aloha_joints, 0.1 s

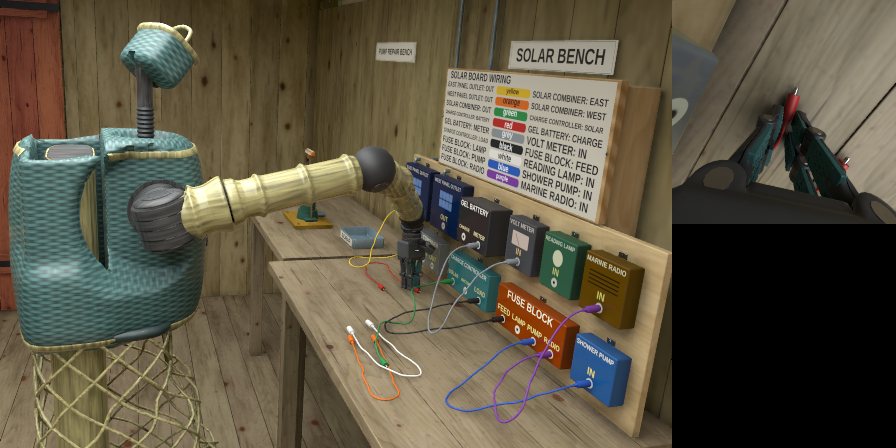R joints 106 6 50 70 116 66 -50, 881 49 20, 2 -9 -100, -98 -22 0, 13. Torso joints 654. Base. Camera -95 -1675 726, 36 90 -26, 93 -36 5
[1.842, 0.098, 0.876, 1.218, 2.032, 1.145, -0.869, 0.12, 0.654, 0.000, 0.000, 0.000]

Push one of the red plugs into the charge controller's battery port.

[1.854, 0.104, 0.879, 1.234, 2.032, 1.147, -0.866, 0.00, 0.654, 0.000, 0.000, 0.000]
